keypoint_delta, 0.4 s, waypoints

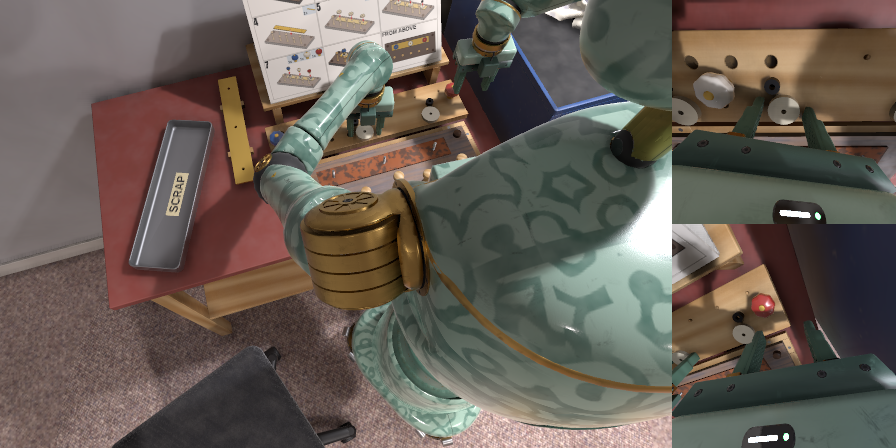R 286 774 659, 0 100 1, 99 0 12, 54. L 45 835 586, 0 100 0, 100 0 5, 54. Base. Camera 865, -2 92 38, 100 3 0

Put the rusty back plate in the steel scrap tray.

R500500500 L502455495505500495496500504 B500500500
